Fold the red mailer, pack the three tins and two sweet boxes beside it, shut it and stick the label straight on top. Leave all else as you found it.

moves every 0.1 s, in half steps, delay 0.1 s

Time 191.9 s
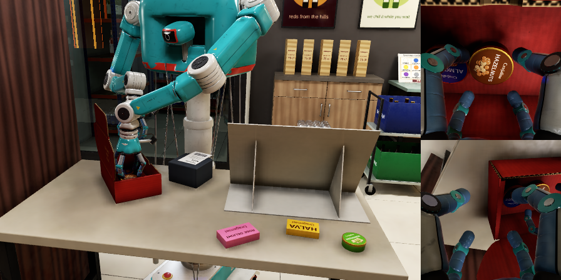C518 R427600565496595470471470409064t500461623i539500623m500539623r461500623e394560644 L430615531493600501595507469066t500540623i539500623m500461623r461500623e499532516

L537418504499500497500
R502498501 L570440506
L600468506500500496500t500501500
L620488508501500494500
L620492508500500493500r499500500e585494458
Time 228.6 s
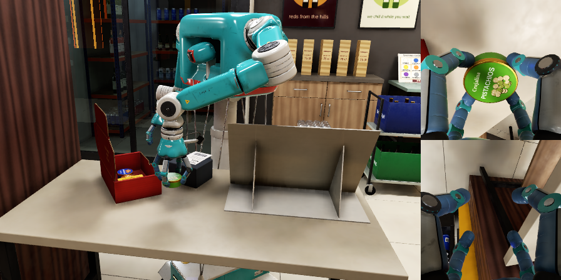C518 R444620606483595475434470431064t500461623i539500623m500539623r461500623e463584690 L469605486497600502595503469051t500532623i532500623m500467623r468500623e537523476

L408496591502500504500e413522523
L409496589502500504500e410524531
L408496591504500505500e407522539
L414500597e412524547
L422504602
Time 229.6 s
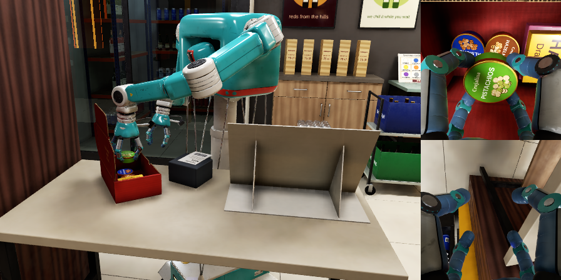C518 R444620606483595475434470431064t500461623i539500623m500539623r461500623e463584690 L428608536494600504595507469051t500532623i532500623m500467623r468500623e496535500

L481502538
L491498518
L499498506
hold
hold
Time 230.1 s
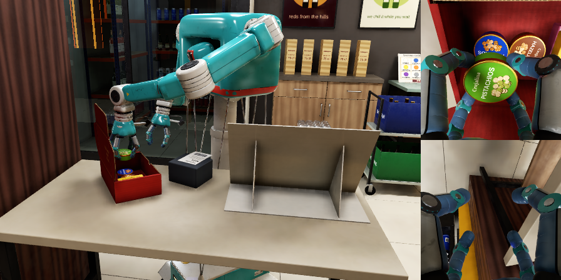C518 R444620606483595475434470431064t500461623i539500623m500539623r461500623e463584690 L425609542493600505595508469051t500532623i532500623m500467623r468500623e490536507

L494520501498500499500
L492542502497498498500
L493548503
L497540501e495514520
L500530500
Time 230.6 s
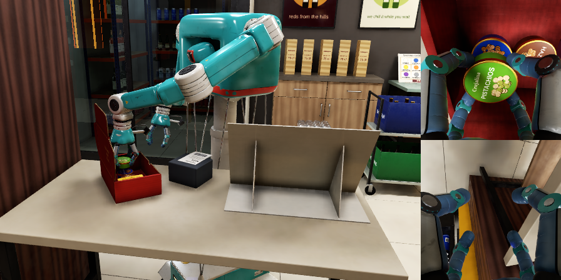C518 R444620606483595475434470431064t500461623i539500623m500539623r461500623e463584690 L423619543495600503595506470051t500532623i532500623m500467623r468500623e488541512

L501520498t500491497i488501497m500512497r512501497
L502512501t500497499i496500499m500504499r504500499
L502504501t500501500i501500500m500499500r499500500
Lt500502500i502500500m500498500r498500500
Lt500503500i503500500m500497500r497500500
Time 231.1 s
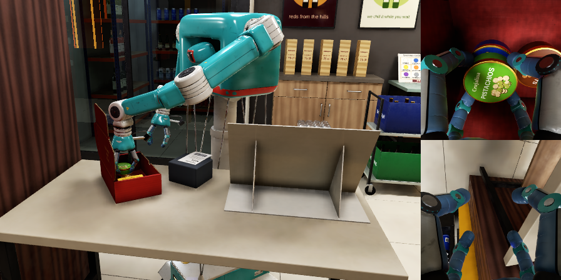C518 R444620606483595475434470431064t500461623i539500623m500539623r461500623e463584690 L423622543494600503595506470055t500533623i534500623m500465623r466500623e488542514

Lt500504500i504500500m500496500r496500500
Lt500505500i504500500m500496500r496500500
hold
hold
Re476496504
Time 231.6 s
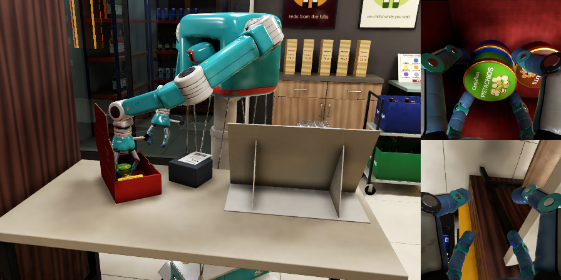C518 R444620606483595475434470431064t500461623i539500623m500539623r461500623e463584690 L423622543494600503595506470064t500539623i538500623m500461623r462500623e488542514

Re441486508 Lr499500500
Re418478508 Li501500500
R498496499e411472503
Re412468497
Re417464493
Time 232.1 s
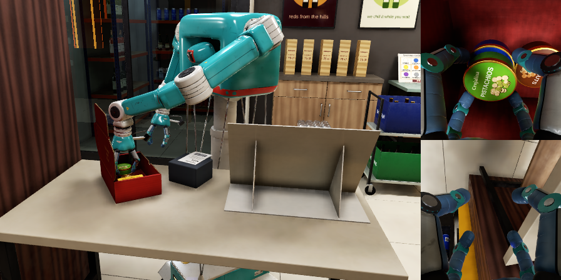C518 R444620606483595475434470431064t500461623i539500623m500539623r461500623e443577691 L423622543494600503595506470065t500539623i539500623m500461623r461500623e488542514

Re419462487
Re422458482
Re434460480
R499496502
R499498502500500500500
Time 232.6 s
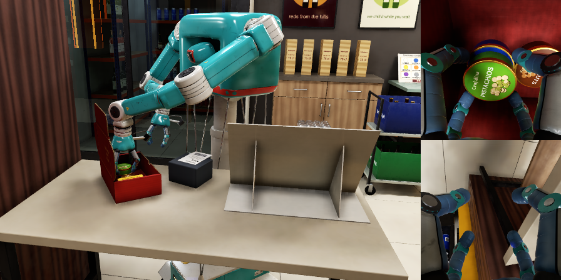C518 R444620606483595475434470431064t500461623i539500623m500539623r461500623e425568687 L423622542494600503595506470065t500539623i539500623m500461623r461500623e488542514

R502498501
hold
hold
R491482485495508490500t500507500i492500500m500492500r507500500 L502468501
R477464469488516478500t500512500i488500500m500488500r512500500e480486497 L502436501t500496500i496500500m500504500r504500500
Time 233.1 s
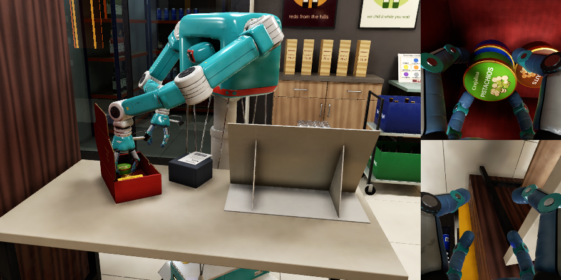C518 R443618605486595474432471433062t500463623i538500623m500538623r462500623e425568687 L423620543494600503595506470065t500539623i539500623m500461623r461500623e489541512

R466446456484520469500t500511500i488500500m500488500r512500500 L508416491504500500500t500495500i495500500m500505500r505500500
R458434446479526461500t500512500i488500500m500488500r512500500 L519414477511500505500m500505500r505500500
R452424437477530457500t500503499i494500498m500494498r506500498 L546438441526502511500t500495500i495500500m500505500r505500500
R451418434476530455500t500513495i481500492m500480492r519500492 L572472411542502516500t500496499i494500499m500506499r506500499
R450410433476530455500t500502500i497500500m500498500r503500500 L584486395547500520500t500488497i483500495m500517495r517500495e648508406
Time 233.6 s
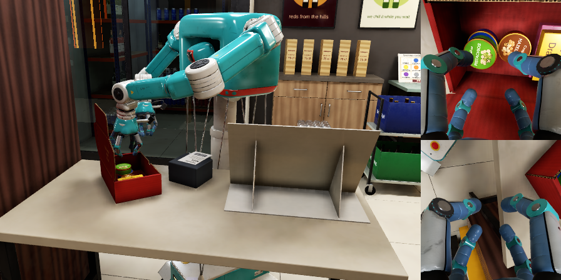C518 R433602591509591459412488454033t500476622i523500622m500523622r477500622e420564685 L430603534488598517594516471053t500533623i533500623m500467623r467500623e497535498

R450410436475530456500t500510497i487500495m500486495r513500495 L581488400544500520500t500497499i496500499m500504499r504500499
R447408437475532456500t500497503i505500504m500506504r495500504 L565498418536502518500t500502501i503500501m500497501r497500501
R449412438476530455500t500504499i494500498m500493498r506500498 L546512444528502512500i508500503
R447418434475532454500t500495502i507500503m500507503r493500503 L526526469517500506500
R444430430476534452500i505500502r495500502 L509530489
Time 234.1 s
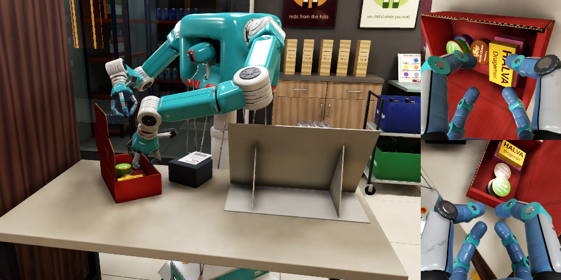C518 R418576570530567432405525482018t500483621i514500620m500514621r485500620e416562674 L448605512475583550590539480048t500531623i531500623m500470623r470500623e531540483

R444446427474534451500t500496502 L503518499
R445460426472534450500 L502506501r499500500
R452478433475532456500
R461494445480528464500
R472502461486520473500
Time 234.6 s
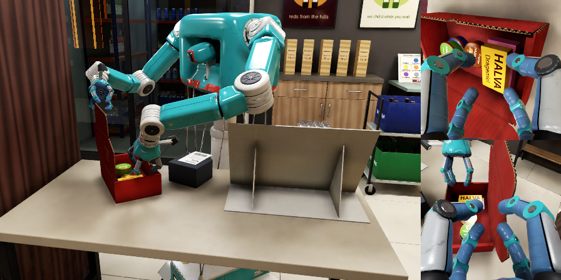C518 R403566551530536411422563499028t500479623i520500623m500520623r480500623e421566660 L448607512475583550590539480049t500531623i532500623m500469623r468500623e531541484

R483502475490514482500
R492500486494508491500
hold
hold
hold
Le496486495
